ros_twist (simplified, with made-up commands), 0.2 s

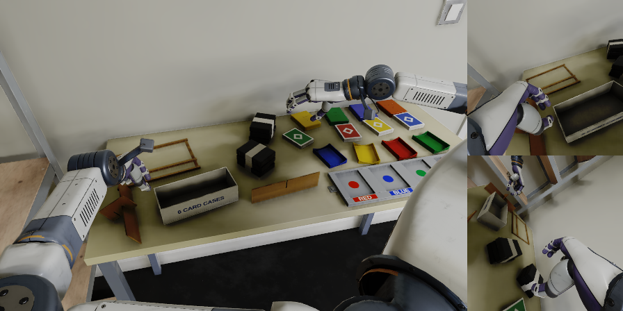R 554 -286 179, 55 9 -83, 57 68 46, 68, tips 15 5 124, 24 88 125, 7 88 125, -10 40 66, -21 39 59. L 661 190 125, -3 -35 -94, -95 30 -8, 18, tips 15 -31 124, 23 -64 125, 6 -64 125, -10 -40 65, -21 -39 59. Base. Camera 69 378 671, 60 -49 -63, -65 -76 -3

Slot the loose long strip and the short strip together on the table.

right_twist: {linear: {x: 0.000, y: 0.000, z: 0.000}, angular: {x: 0.00, y: 0.00, z: 0.00}}
right_gripper: {position: 0.068}
right_thumb: {thumb_x: 0.000, thumb_y: 0.000, thumb_z: 0.000}
right_index: {index_x: 0.000, index_y: 0.000, index_z: 0.000}
right_middle: {middle_x: 0.000, middle_y: 0.000, middle_z: 0.000}
right_ring: {ring_x: 0.000, ring_y: 0.000, ring_z: 0.000}
right_little: {little_x: 0.000, little_y: 0.000, little_z: 0.000}
left_twist: {linear: {x: 0.115, y: 0.191, z: 0.007}, angular: {x: -0.21, y: 0.04, z: -0.02}}
left_gripper: {position: 0.019}
left_thumb: {thumb_x: 0.000, thumb_y: 0.013, thumb_z: 0.001}
left_index: {index_x: 0.000, index_y: 0.000, index_z: 0.000}
left_middle: {middle_x: 0.000, middle_y: -0.001, middle_z: 0.005}
left_ring: {ring_x: 0.001, ring_y: 0.000, ring_z: 0.005}
left_little: {little_x: 0.000, little_y: 0.000, little_z: 0.000}
cmd_vel: {linear: {x: 0.000, y: 0.000}, angular: {z: 0.00}}
